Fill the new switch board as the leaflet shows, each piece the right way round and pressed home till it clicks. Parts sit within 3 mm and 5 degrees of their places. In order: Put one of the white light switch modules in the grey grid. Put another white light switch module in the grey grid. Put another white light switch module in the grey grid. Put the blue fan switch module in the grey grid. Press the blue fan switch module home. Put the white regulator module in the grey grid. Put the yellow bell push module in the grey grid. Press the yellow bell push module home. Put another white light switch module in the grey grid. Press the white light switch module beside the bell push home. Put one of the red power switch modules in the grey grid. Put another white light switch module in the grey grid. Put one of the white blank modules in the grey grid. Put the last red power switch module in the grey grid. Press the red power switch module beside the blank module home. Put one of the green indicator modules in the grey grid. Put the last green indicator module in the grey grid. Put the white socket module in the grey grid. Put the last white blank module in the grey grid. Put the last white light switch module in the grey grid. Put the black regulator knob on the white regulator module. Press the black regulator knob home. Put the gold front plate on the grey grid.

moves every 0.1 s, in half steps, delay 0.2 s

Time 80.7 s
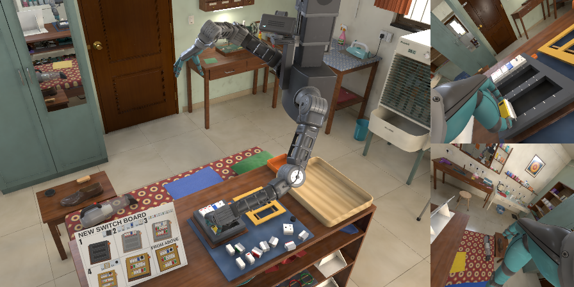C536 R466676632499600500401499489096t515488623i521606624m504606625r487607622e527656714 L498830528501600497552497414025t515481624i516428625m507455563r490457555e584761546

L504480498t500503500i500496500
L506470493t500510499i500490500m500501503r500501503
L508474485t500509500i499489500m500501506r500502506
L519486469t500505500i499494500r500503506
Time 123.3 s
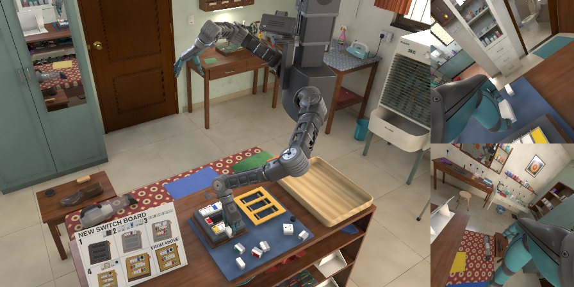C536 R467676632499600500401499489096t515488623i521606624m504606625r487607622e527656715 L516817520500600498449501586025t515481624i515427625m506456565r490459557e577722523

L492522563502498499500m500499499r500499499e472516520
L497520535
L500510513
hold
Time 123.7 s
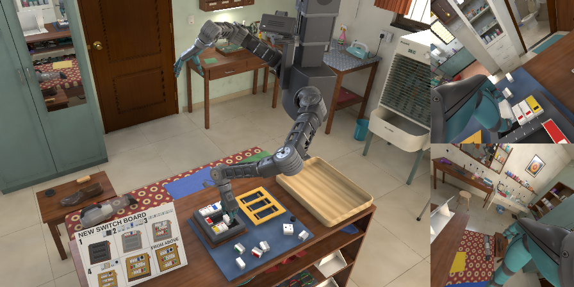C536 R467676632499600500401499489096t515488623i521606624m504606625r487607622e527656714 L514818536500600499449500586025t515481624i516427625m506455563r490458556e572724526

hold
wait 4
L504504500501500502500
L507508501502500504500
L508514498507500506500
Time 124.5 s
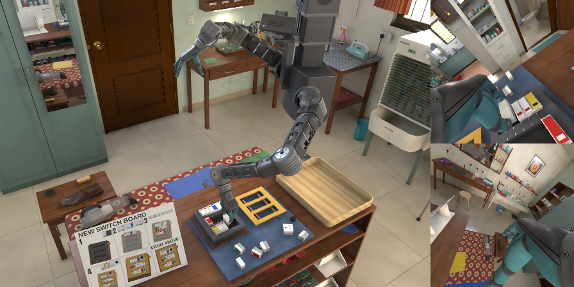C536 R467676632499600500401499489096t515488623i521606624m504606625r487607622e527656715 L515819537500600500449500586025t515481624i516427625m506455563r490457556e571725527

L503518496510500506500
L502520495509500505500
L500520496506500504500
L500516496
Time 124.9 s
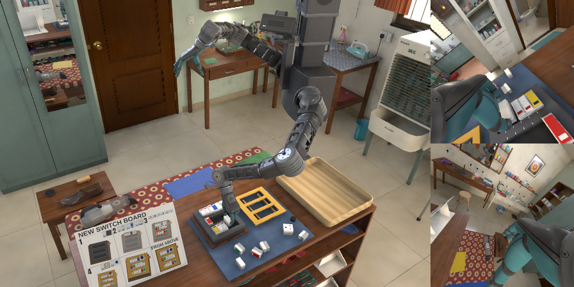C536 R467676632499600500401499489096t515488623i521606624m504606625r487607622e527656715 L516822536497600504448495586025t515481624i516427625m506455563r490457556e574725526

L502510495500500500500
L499508498494500496500
L495508504488500494500
L494510507488500493500t503480495
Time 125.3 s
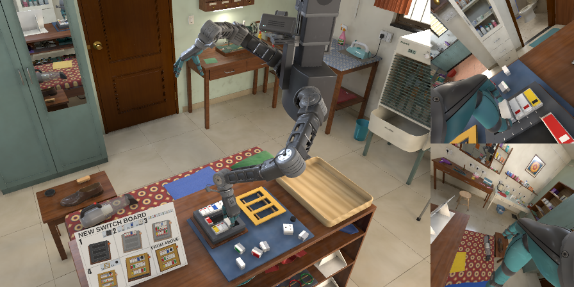C536 R467676632499600500401499489096t515488623i521606624m504606625r487607622e527656715 L516825536495600506449492585025t515481624i516427625m506455563r490457556e574726526

L496510506490500494500
L498508505494500496500
hold
L499504503
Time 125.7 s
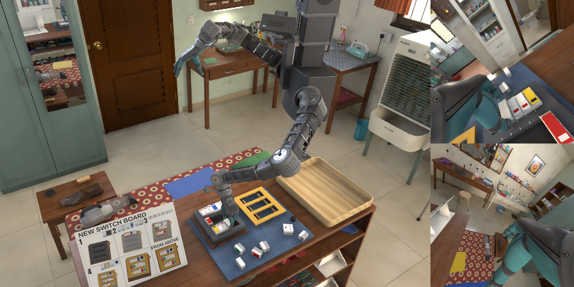C536 R467676632499600500401499489096t515488623i521606624m504606625r487607622e527656715 L515827536500600499448501586025t515481624i515427625m506455563r490457556e570728529

hold
Lt503476495i503524494
L499510503500498500500t504465489i505535487
L499518503t504463488i505536486
L501524502502498499500t504462487i506538485
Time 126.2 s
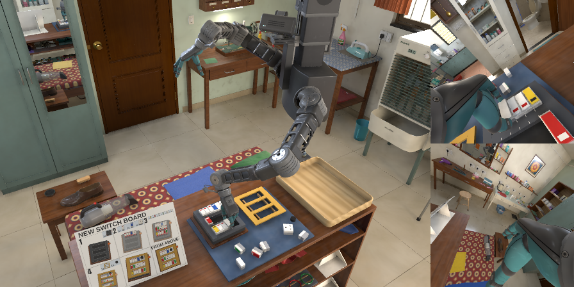C536 R467677632499600500401499489096t515488623i521606624m504606625r487607622e527656715 L515827536501600497448503586025t516481624i515427625m506455563r490457556e569728529

L502524504502498499500
L502522504
L504522503
hold
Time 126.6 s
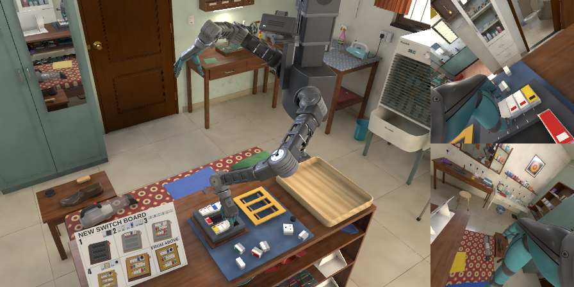C536 R467676632499600500401499489096t515488623i521606624m504606625r487607622e527656715 L515830536501600497447503585024t515480624i516427625m506455563r490457556e568730531

L504518503500500500500
L501510502
L500504500500502500500
hold
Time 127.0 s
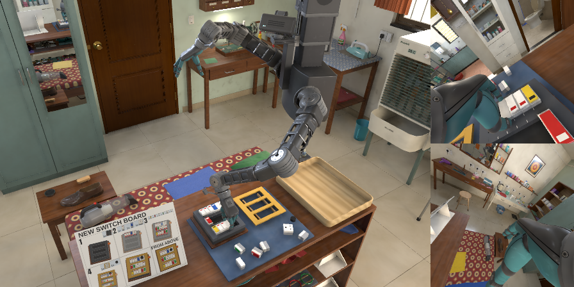C536 R466677632499600500401499489096t515488623i521606624m504606625r487607622e527656715 L515830536501600497446503584024t515480624i517427625m506455563r490457556e568730531

L498504501
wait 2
L498502501t501480496i501521495
Lt500501500i500501500
L498500501t500502500i500498500
L498496501502502499500t500504500i501496500
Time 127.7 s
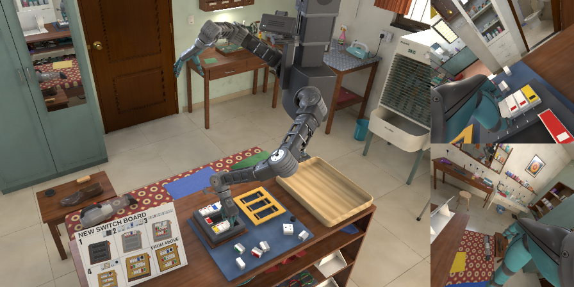C536 R467676632499600500401499489096t515488623i521606624m504606625r487607622e527656715 L515830536501600497447503585025t515481624i516427625m506455563r490457556e568730531

L500472500t500510500i500490500m500501503r500501502
L500442500i500489500m500501507r500501505
L499416498t500505500i499495500m500502507r500502507
L499404498m500500506r500502506
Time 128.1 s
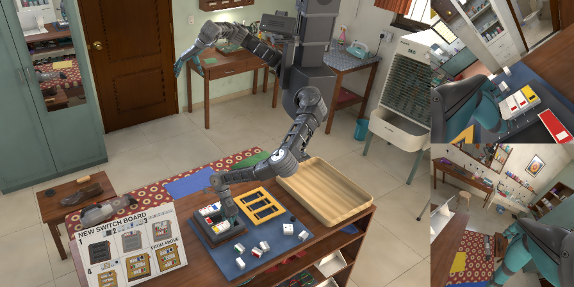C536 R467676632499600500401499489096t515488623i521606624m504606625r487607622e527656715 L515827537501600498448502585033t515486624i517421626m506455564r490458556e569729530

L502414499500500500500m500500505r500501505
L502434499
L501466502
L498488501r500500501
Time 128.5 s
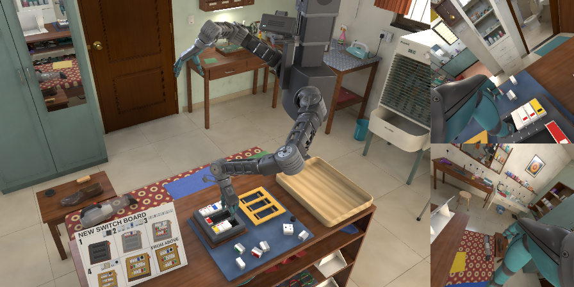C536 R467676632499600500401499489096t515488623i521606624m504606625r487607622e527656715 L515807536500600498447502585040t515491624i516416626m506457573r490460565e574720524

L500500500t500499500
hold
B500501499
B499503489
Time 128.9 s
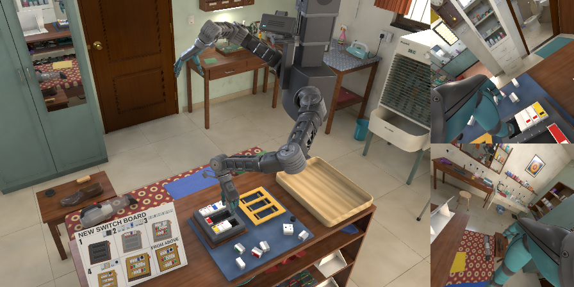C536 R467676632499600500401499489096t515488623i521606624m504606625r487607622e527656715 L515804536501600498447502585039t515490624i516416626m506457574r490460566e574719524

B497506473
B495510455
B494514443
B492515437
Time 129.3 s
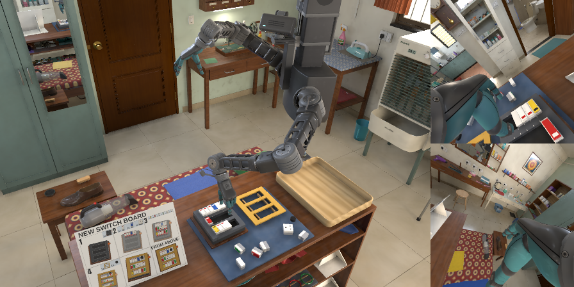C536 R466676638499600500400499494096t515488623i521606624m504606625r487607622e530656716 L510804540501600498452502588039t515490624i516416626m506457574r490460566e570719524

B491514439
B493511449
B496507465
B498502484
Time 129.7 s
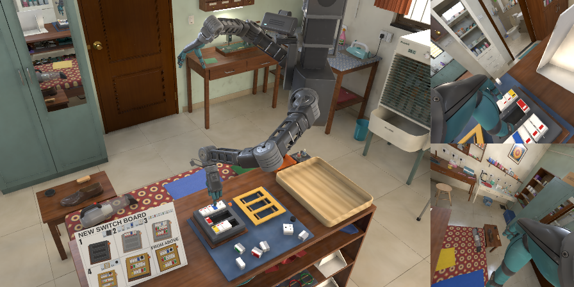C536 R469677660499600500401499514096t515488623i521606624m504606625r487607622e548656726 L493805556500600498470502595039t515490624i516416626m506457574r490460566e547719529

hold
hold
hold
hold
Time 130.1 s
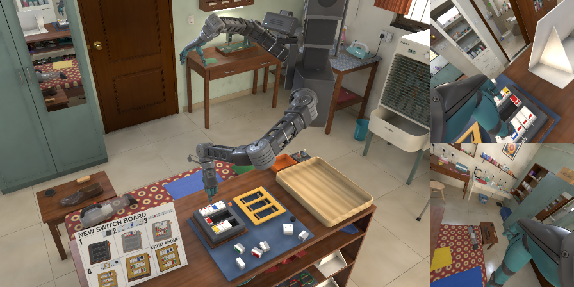C536 R470677664499600500401499517096t515488623i521606624m504606625r487607622e551656727 L491805559500600498472502596039t515490624i516416626m506457574r490460566e544719530

hold
R500504500 L500504500
R500516500e500516500 L500516500e500516500
R500532500e500534500 L500532500e500534500
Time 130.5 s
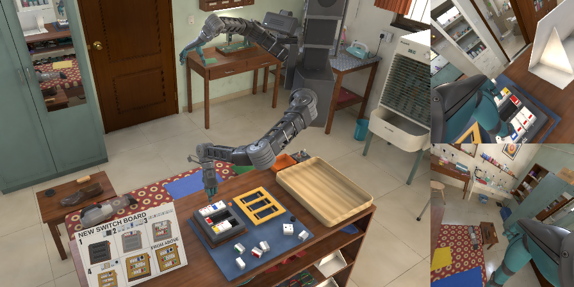C536 R470677664499600500401499517096t515488623i521606624m504606625r487607622e551656727 L491805558500600498472502596039t515490624i516416626m506457574r490460566e544719530

R500542500e499544498 L502542499e500542500
R500536500e502538499 L500536500e500538500
R500524500e502526499 L498524501e500526500
hold
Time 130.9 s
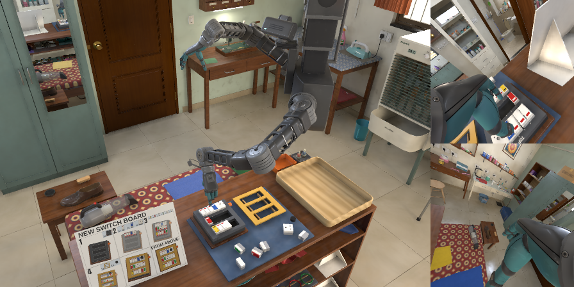C536 R470684664499600500401499517096t515488623i521606624m504606625r487607622e551664727 L491812558500600498472502596039t515490624i516416626m506457574r490460566e544727530

hold
hold
hold
L512488488501498497500
